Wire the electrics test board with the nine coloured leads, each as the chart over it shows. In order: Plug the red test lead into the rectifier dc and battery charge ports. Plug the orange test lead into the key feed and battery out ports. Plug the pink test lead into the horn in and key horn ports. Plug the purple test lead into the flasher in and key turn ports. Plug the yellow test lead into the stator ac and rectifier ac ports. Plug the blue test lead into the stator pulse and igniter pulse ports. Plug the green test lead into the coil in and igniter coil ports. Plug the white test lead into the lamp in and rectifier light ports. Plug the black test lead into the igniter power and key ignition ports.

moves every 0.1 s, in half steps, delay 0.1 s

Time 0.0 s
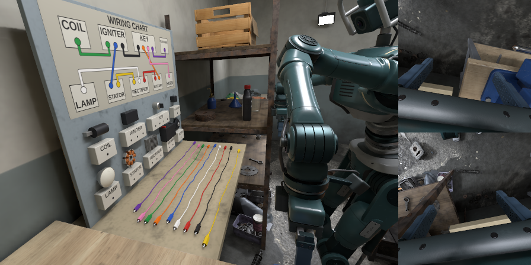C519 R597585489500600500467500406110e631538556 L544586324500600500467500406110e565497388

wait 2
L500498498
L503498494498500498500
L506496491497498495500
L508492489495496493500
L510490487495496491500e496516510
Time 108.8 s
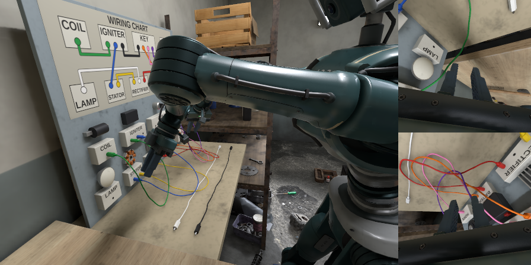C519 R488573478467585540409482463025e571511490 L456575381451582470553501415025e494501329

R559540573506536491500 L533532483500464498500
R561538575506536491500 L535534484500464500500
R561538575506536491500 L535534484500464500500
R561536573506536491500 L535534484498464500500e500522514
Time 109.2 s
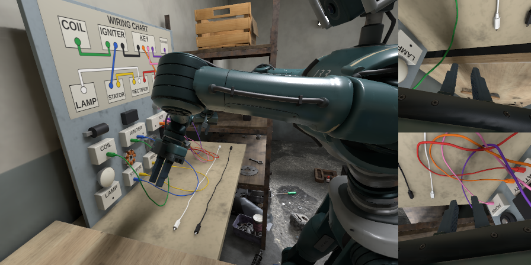C519 R502583496487585551401490491025e577515494 L464583377462582457576501435025e493507333

R561536571506536489500 L535534484498464498500e501518518
R559536571506534491500 L533536485500464500500e500524512
R561540573506534491500 L533546483500464500500e499534508
R558544568504534490500 L533556485500468498500
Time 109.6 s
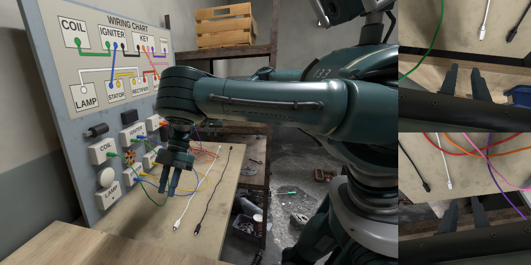C519 R514590510504584555401496514025e580518495 L470589374473582449589501454025e493511336

R544554552503526492500 L526566488500476498500
R527562531503516496500 L519568493500484500500
R512552514502508498500 L509552497500492500500
R503534505 L502532500
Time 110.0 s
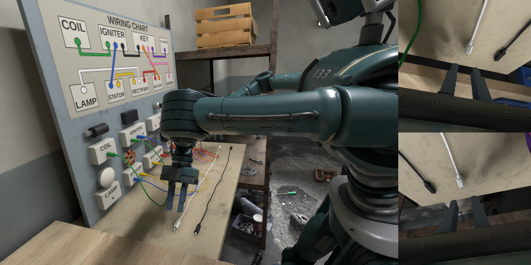C519 R522601519517582554405500531025e580523495 L476603372482582445595500469025e493520337

R500516500 L500514500
hold
L500500500
hold
R500500500 L500502500
R500506500 L500508500
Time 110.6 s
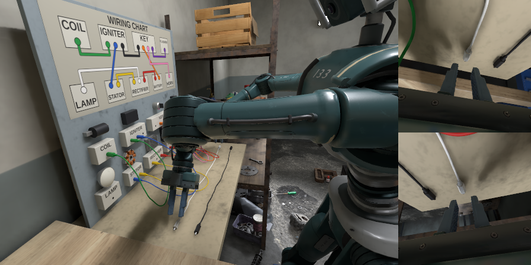C519 R522604520517582555405500531025e579525495 L476606372482582445595500469025e494523338

R500516500 L500516500
R502528500 L500528500
R502538500 L502536500500498500500
R502534500 L502532500e505518509
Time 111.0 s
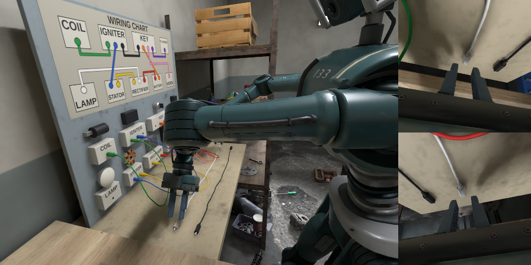C519 R522607520517582555405500531025e578527494 L476609372482582445595500469025e494525339

R500522500 L500522498e503510507
R500510500 Le501502504
L500504500
hold
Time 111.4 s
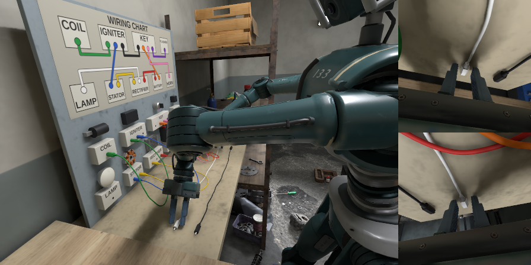C519 R522612520517582555405500531025e577529493 L476614372483582445595500470025e495528340

R500500500500500500475 L500500500500500500475
hold
R500500500
hold
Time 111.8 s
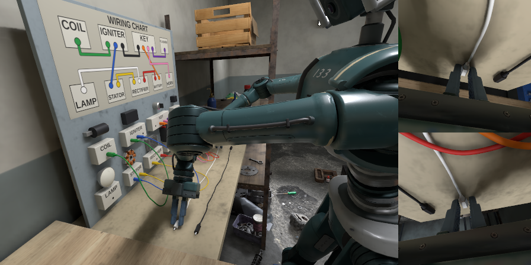C519 R522613520517582555405500531014e577529493 L476614372483582445595500470014e495528340

hold
hold
R500490498 L500488502
R499480494 L501476506500502500500
R497464483500494500500 L500468514504510503500
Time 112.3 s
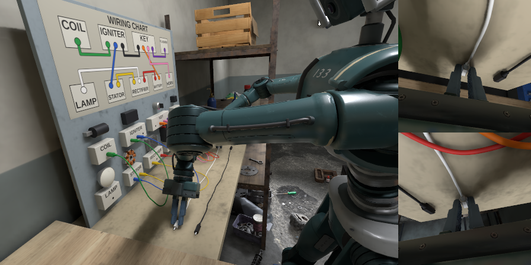C519 R522611520517582555405500531013e577528494 L476612372483582445595500470013e494526340

R493454468500488500500 L496470522508520503500
R490458448500478498500 L494482525511528506500
R487472429500470498500e500476502 L493498527513532506500
R485480420500466498500 L494508525513534506500
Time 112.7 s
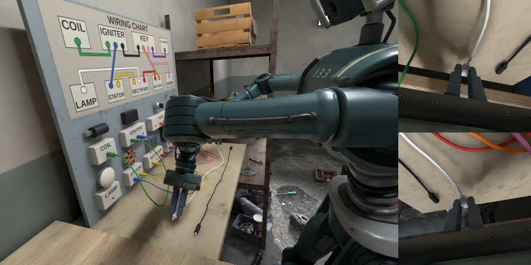C519 R521603511511582557402500519013e579523495 L475608377472584454589506456013e494522338

R483482418500466498500 L494510523515536507500e494506477
R483482420500466498500 L495510517515536507500e492514464
R479482419500466498500 L498512514515536507500e493524458
R477482421502466498500 L501510508515534509500e493520454
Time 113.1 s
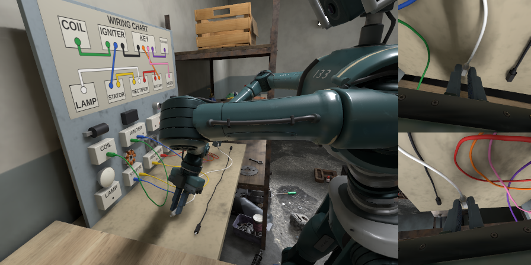C519 R517599494497581558400501494013e576521494 L474610381458586472574515435013e492524332

R475484421502466498500 L504514501515534509500e495524446
R473486420500466498500 L508516489515534507500e497528435
R467484419500466498500 L510512479515534507500e499524421
R465486419500466498500 L504506476515534507500e503522417
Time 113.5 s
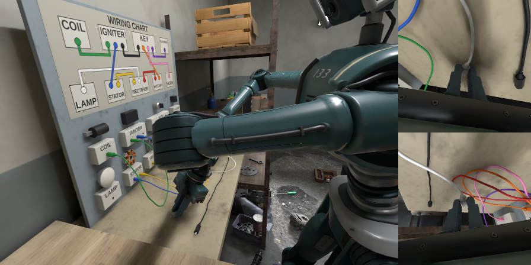C519 R511596477484581557405503469013e569519490 L475613381449586493555526421013e491529318

R462486421500464498500 L493498481513536508500e508520414
R457488426500464498500 L482488485513536508500
R455492432500466498500 L476484488515534509500
R449496441500466498500 L469480491515534507500
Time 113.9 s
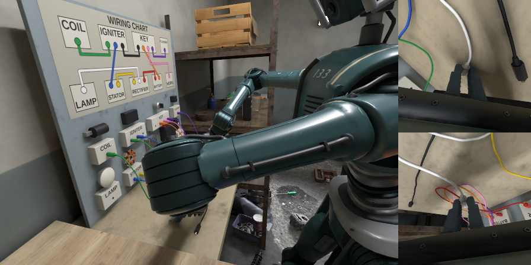C519 R503593460471580552416505446013e561518484 L473611377445582516531538413013e493530301

R445498452500466498500 L467478492515534507500
R441502466500464498500 L463472494515536507500
R435506477500464498500 L460472495515536507500
R433510491500466498500 L458470497513534508500e515474456
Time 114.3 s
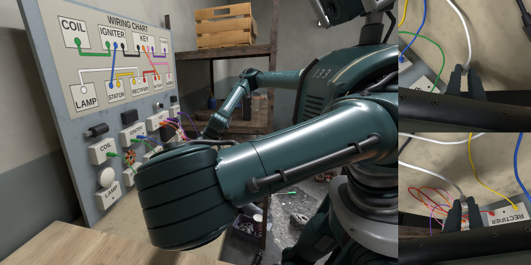C519 R492593452462581545430507429013e557518480 L467607375448577536509547412013e496527291

R427514498500466498500 L453470500513534508500e511472469
R425518512500466498500 L442472509515534507500e501466492
R421522521500466498500 L430478521513530504500
R416524533500468500500 L417486539510520504500
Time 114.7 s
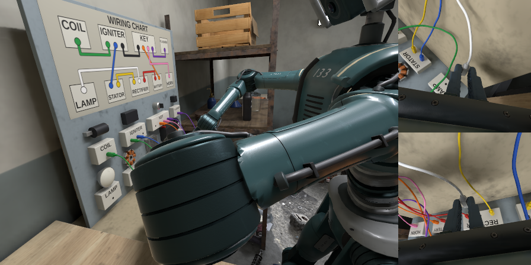C519 R477595451453581535451509414013e554519477 L457601376455570556485556418013e498522285

R413522536500474500500 L412498552504510503500
R419516533500482500500 L416504555502504500500
R433508525500490500500 L427506549
R455502517 L448504534
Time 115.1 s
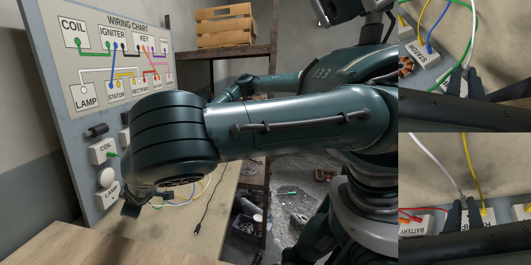C519 R459599458448581526468510406013e550523472 L439600385460567563476559423013e492516302

R472500510 L470502519
R487500504 L487500508
hold
hold
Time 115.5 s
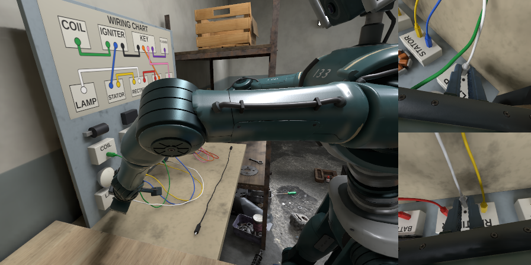C519 R452599461447581525470510405013e547526468 L431601390460566563476559423013e491514314

hold
R495498507 L492502497
R490494513 L485502495
R488494512 L482500497
R486496510 L484500499
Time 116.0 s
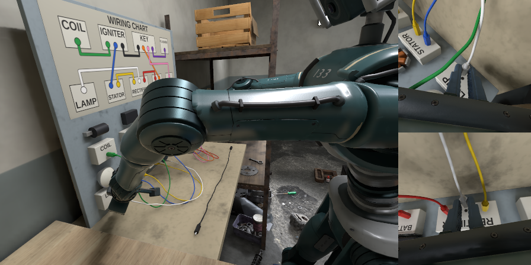C519 R451599462447581525470510405013e546526467 L429601389460566563476559423013e491514316

R485498508 L485500504e500506510
R483500507 L483502505e500510512
R479500507 L477500506500500502500e499512516
R476500510502500500500 L475500504e501510516
